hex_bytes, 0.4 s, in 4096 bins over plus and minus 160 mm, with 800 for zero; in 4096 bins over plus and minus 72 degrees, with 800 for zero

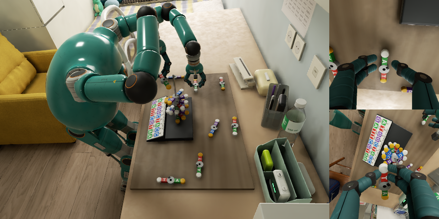R -86 536 769, 6 100 -8, 92 -3 40, 10, tips 0 -14 145, 12 14 145, -12 13 147. L 75 780 981, 4 100 8, -100 3 6, 30, tips 0 24 145, 12 -23 147, -12 -23 147. Base. Camera 1588, -9 69 71, 99 13 0

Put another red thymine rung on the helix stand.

A4EA0177E82F7F49C5FFF800800800800800800800800800800800800800800800C35800800800800800800800800800800800800
